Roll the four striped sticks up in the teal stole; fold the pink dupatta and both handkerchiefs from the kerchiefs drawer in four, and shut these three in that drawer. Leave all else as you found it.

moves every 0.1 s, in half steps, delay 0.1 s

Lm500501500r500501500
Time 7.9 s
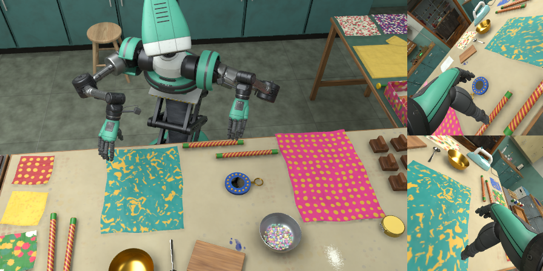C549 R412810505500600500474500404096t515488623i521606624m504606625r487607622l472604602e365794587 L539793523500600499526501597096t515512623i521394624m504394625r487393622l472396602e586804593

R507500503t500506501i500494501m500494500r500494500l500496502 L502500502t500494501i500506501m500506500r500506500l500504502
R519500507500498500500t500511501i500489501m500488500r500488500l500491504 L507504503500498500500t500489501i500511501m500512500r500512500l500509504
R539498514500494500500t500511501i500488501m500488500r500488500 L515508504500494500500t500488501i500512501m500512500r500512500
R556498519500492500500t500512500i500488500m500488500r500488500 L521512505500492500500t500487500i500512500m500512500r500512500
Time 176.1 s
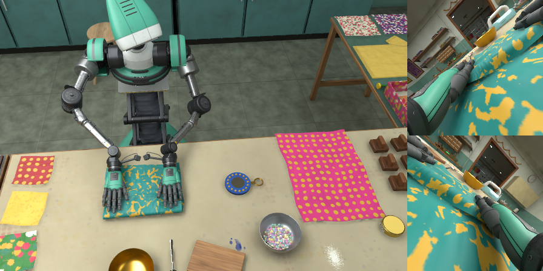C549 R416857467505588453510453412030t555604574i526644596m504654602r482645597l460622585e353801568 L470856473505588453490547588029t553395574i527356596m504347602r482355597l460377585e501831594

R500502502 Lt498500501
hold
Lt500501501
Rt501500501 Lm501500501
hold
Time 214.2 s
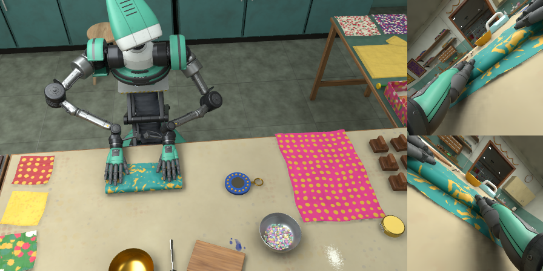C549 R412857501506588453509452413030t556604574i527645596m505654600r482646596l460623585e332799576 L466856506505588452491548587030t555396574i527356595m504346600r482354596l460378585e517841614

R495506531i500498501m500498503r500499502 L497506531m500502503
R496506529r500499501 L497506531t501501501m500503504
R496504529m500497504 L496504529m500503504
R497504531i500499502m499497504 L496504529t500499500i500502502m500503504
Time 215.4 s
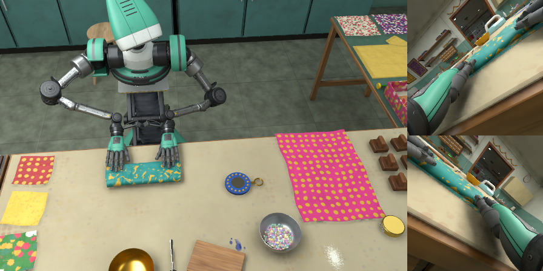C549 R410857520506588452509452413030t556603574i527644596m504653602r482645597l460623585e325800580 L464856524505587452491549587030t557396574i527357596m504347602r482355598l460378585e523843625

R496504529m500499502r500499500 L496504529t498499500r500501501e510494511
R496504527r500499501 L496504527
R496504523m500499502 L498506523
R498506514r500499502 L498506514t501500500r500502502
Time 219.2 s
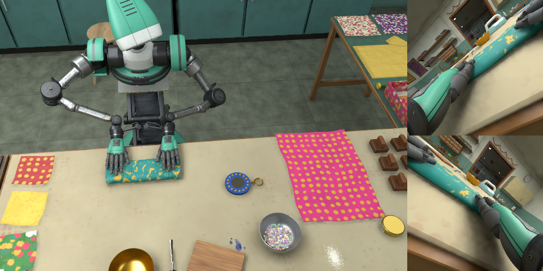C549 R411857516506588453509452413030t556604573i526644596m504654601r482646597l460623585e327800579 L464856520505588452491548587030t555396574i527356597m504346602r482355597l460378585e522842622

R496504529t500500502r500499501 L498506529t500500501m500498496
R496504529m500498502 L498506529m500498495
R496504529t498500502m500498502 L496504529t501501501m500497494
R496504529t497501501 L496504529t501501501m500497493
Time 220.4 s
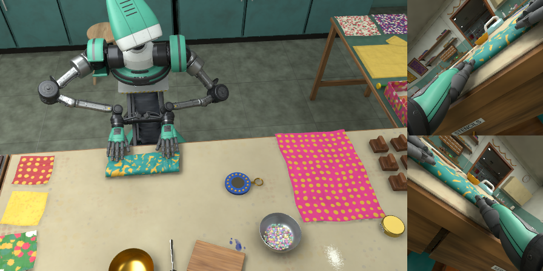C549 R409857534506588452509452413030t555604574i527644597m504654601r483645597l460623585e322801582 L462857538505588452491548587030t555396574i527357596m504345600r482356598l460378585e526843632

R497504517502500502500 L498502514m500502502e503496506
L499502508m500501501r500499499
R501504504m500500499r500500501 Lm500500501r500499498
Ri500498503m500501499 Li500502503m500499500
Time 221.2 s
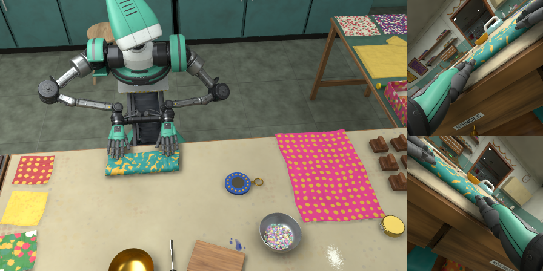C549 R408857537505588453510452413030t555604574i527644596m504654602r482646597l460623585e322801583 L462857541505588452491548587030t556396574i527356596m504346602r482355597l460378585e528842633

Lr500499497
Rm500500499 Lr500499496
R500500500i500496504m500500501r500498501 L500498498r500498495
R500488500i500496505m500500501 L502486498r500499498
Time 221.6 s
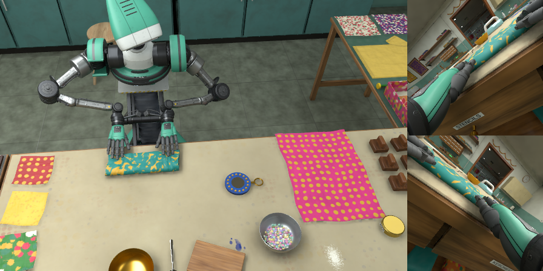C549 R408857537505588452510452413030t555604574i527644596m504654601r482645597l460623585e322801583 L462857541505588452491548587030t556396574i527356596m504346602r482354596l460378585e528842634

R500472500504500501500 L501468496504500501500r500501502
R499452496506500499500i500499502m500501498r500501500 L501448494506500501500i500501500
R500438490508502497500i500502498r500501500 L501436492506500501500i500498498
R499434480510506496500i500503497m500502497r500501500e496464501 L504430487508500501500
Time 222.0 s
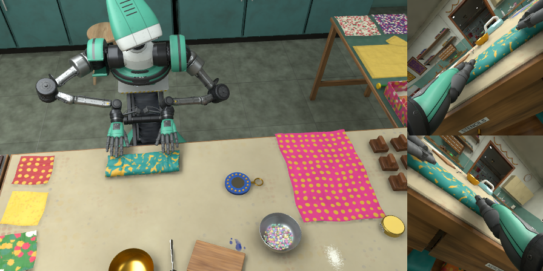C549 R408850536505589455509455411028t555604575i527641600m504653603r482645598l460623585e320799583 L462849540505589455490545589028t556396574i527359599m504346602r482355597l460378585e527842630

R497436468513510494500m500501498e500462498 L507428481510500500500
R497440458515514492500e504468497 L510430474514500502500e486478437
R497448456517516489500i500501499e507474495 L511434470516500501500e484474436
R495454456517516489500i500500499 L511436468516500501500e480470440
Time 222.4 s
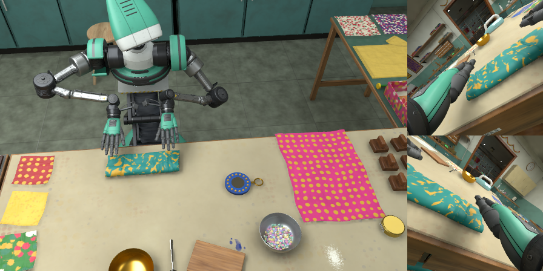C549 R408837529507593464499464407029t555604575i527644597m504651605r482645598l460623585e320791583 L464834536504593464490537593030t556396574i527357597m504346602r482355597l460378585e524838619

R494464460515516490500i500499500 L511446470514500502500e481472446
R495474470511512492500 L510458476511500502500
R499486482505506495500 L507474483508500501500
R501492492502502498500
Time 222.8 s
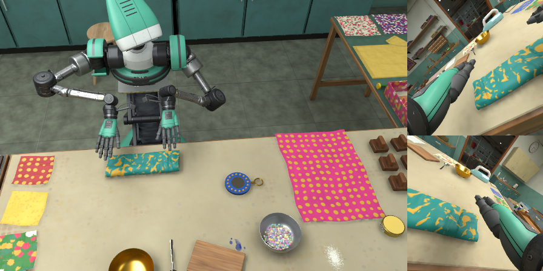C549 R407830522510596473488474404028t555604575i527643597m504651606r482645598l460623585e322788582 L466823531502596473490527596030t556396574i527357597m504346602r482355597l460378585e521833608

hold
hold
hold
hold
hold
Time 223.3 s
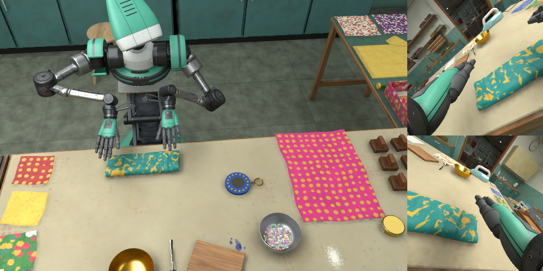C549 R407830521511596473487474404028t555604575i527643597m504651606r482645598l460623585e322787582 L466823530503597474490526596030t556396574i527357597m504346602r482355597l460378585e520832606

R498502500 L500500500
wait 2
L500500500
hold
L500500500m500498498
Lt507505502i499503503m500500499
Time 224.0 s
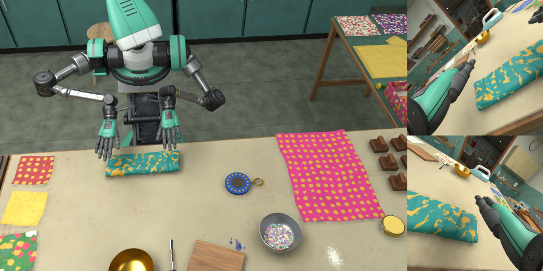C549 R407830521511596473487474404028t555604575i527643597m504651606r482645598l460623585e322788582 L466823530503597474490526596030t556396574i527357597m504346602r482355597l460378585e520832606

Lt521527517i497513513m500507507r501504505l500500501
Lt517556535i496526521m500521516r502512511l502504505
Lt487581545i496527520m500534518r504528520l506510511
Lt442589532i497524514m500534513l510515514
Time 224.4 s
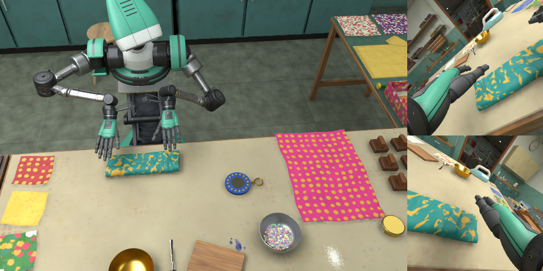C549 R407830521511596473487474404028t555604575i527643597m504651606r482645598l460623585e322788582 L466823530503597474490526596051t577435600i523376615m504362617r484364606l462380588e520832606

R500500500 Lt448559515r503523511l508512511
Lt465531500m500511502r501513505l504506505
Lt488512497m500505500l502504503
Lt493505498
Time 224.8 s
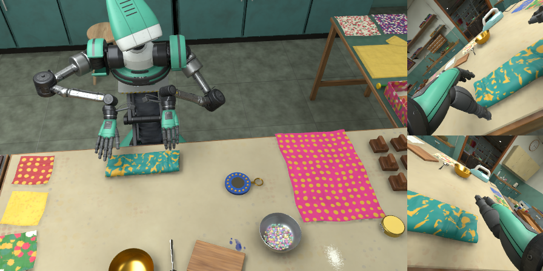C549 R407830521511596473487474404028t555604575i527643597m504651606r482645598l460623585e322788582 L466823530503597474490526596096t520509624i521394624m504392626r487392621l470393601e520832606

Rm500501498r500502498
Rt508495503i499497504m500501499
Rt522473517i498492510m500492507r501497503l500499501
Rt517444535i496477520m500476515r503487512l503496505
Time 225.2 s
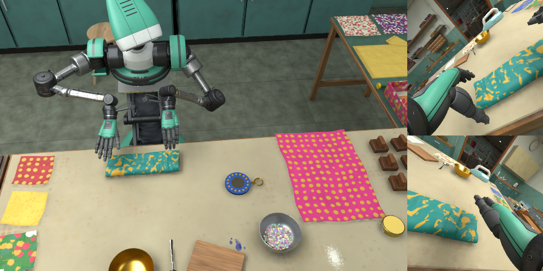C549 R407830521511596473487474404030t560601576i526641599m504650607r482646597l460623585e322788582 L466823530503597474490526596096t515512623i521394624m505393625r487393621l472396602e520832606

Rt487419544i495469522m500463516r504472520l506492509
Rt442411532i497477515m500467509r504469518l510485514
Rt448443515i499486506r503479510l508489510
Rt464469500r501489504l504494505
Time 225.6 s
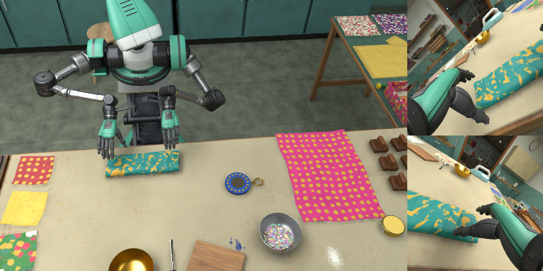C549 R407830521511596473487474404088t539507626i521610623m504610625r487614619l469611597e322788582 L466823530503597474490526596096t515512623i521394624m505393625r487393621l472396602e520832606

Rt486488497l502495503
hold
Ri500504499
B499499500
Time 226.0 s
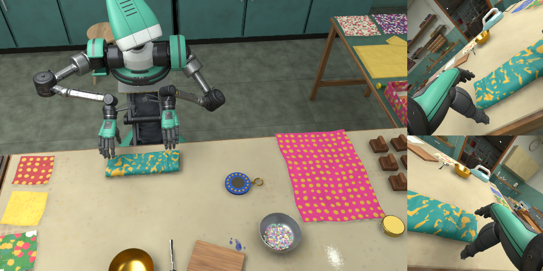C549 R407830521511596473487474404096t515488623i521602626m504607625r487608622l472604602e322788582 L466823530503597474490526596096t515512623i521394624m505393625r487393621l472396602e520832606

B495496500
B488489500
B479482500
B471475500
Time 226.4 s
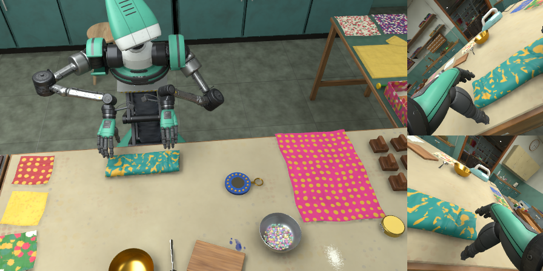C549 R404831523510596473487475404096t515488623i521605625m504607625r487607622l472604602e320788584 L464824532502597475490526596096t515512623i521394624m505393625r487393621l472396602e518832608

B466470500
B462467500
B460465500
B460465500
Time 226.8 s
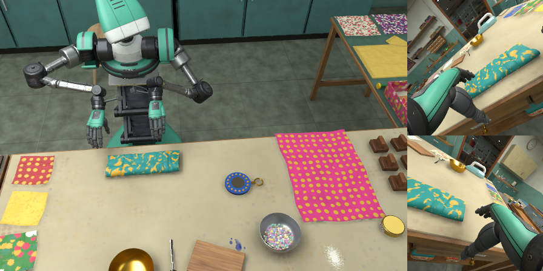C549 R388830538511596473487474404096t515488623i521605625m504607625r487607622l472604602e306788597 L448823547503597474490526596096t515512623i521394624m505393625r487393621l472396602e504832621

B462467501
B465470500
B470474500
B477479500
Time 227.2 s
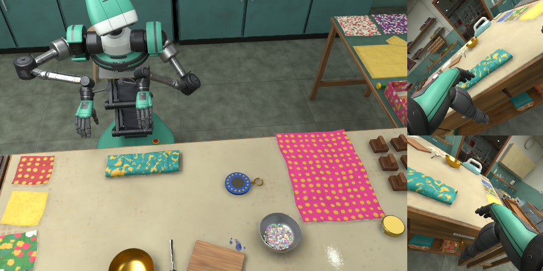C549 R373830553511596473487474404096t515488623i521605625m504607625r487607622l472604602e290788612 L432823562503597474490526596096t515512623i521394624m505393625r487393621l472396602e488832636

B485486500
B493494500
hold
hold
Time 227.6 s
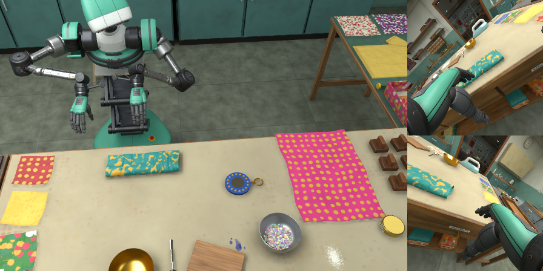C549 R367830558511596473487474404096t515488623i521605625m504607625r487607622l472604602e283788618 L426823567503596474490526596096t515512623i521394624m505393625r487393621l472396602e481832643

hold
hold
hold
hold
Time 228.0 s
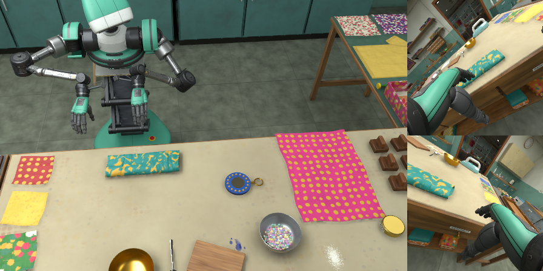C549 R368830557511596473487474404096t515488623i521605625m504607625r487607622l472604602e283788618 L427823566503597474490526596096t515512623i521394624m505393625r487393621l472396602e481832643

hold
hold
hold
hold
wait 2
